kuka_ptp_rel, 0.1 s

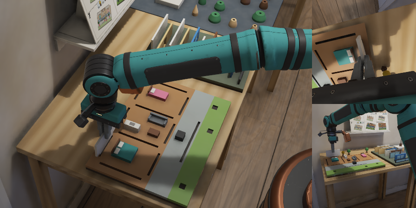R joints -5 21 84 0 74 113, 862 71 841, 0 0 -100, 95 -31 0, 5. Camera 702 810 1830, 2 -66 -75, -99 -9 5

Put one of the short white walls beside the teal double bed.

PTP_REL {A1 0.04, A2 0.12, A3 0.22, A4 0.00, A5 -0.34, A6 -0.04}
GRIP(0.2)
